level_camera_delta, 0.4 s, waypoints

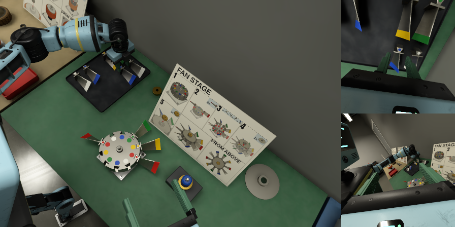R 9 562 81, -44 7 90, 86 31 40, 110. L -137 912 688, 0 100 0, 70 0 72, 40. Base. Camera 1828, 8 89 45, 100 -9 0

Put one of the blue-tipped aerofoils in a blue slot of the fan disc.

R500500500 L501537500 B500500500
